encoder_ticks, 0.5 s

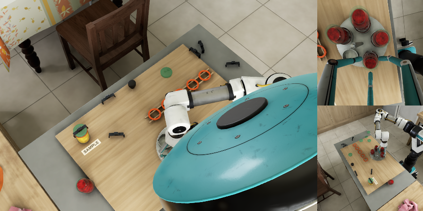R joints 119 65 -112 126 -84 84 102, 392 -227 100, 0 0 -100, -72 69 0, 58, tips 0 -35 199, 31 19 199, -30 19 200. Torso joints 262. Base. Camera 36 170 1461, 36 -32 -88, -67 -75 0
3404,2793,772,3478,1097,3002,3207,58,0,-35,199,31,19,199,-30,19,200,262,0,0,2048

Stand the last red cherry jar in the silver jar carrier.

3414,2551,808,3373,1168,3007,3329,72,0,-42,200,37,22,199,-37,22,200,263,0,0,2048
